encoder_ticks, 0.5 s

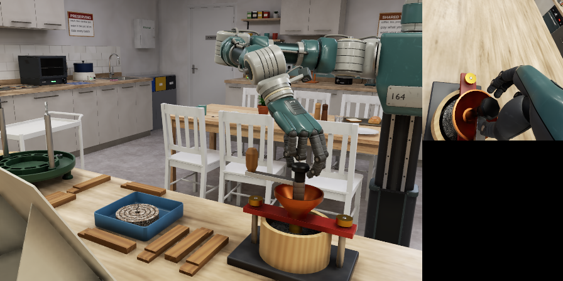R joints 101 64 -105 105 110 -52 -25, 514 -177 1129, -6 1 -100, 51 86 -2, 46, tips 15 16 124, 24 77 125, 6 77 126, -10 40 66, -21 39 59. Torso joints 834. Base. Camera 1236 -16 1357, -86 -44 -24, -46 89 1
3192,2774,857,3239,3303,1460,1763,46,15,16,124,24,77,125,6,77,126,-10,40,66,-21,39,59,834,0,0,2048

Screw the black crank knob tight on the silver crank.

3097,2581,969,2944,3512,1013,1013,47,15,16,124,24,77,125,6,78,126,-10,40,66,-21,39,59,833,0,0,2048
